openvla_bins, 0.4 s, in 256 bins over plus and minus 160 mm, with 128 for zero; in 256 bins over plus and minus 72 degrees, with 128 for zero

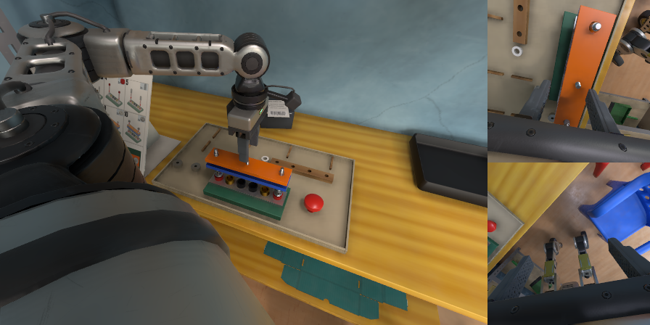R 337 86 165, 0 71 70, 60 56 -57, 110. L 12 -33 528, 1 71 70, -39 65 -66, 53. Base. Head 53 45. Camera 509, 0 -71 -70

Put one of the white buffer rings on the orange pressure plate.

128 128 128 128 128 128 255 147 106 192 128 127 128 99 128 128 128 128 128
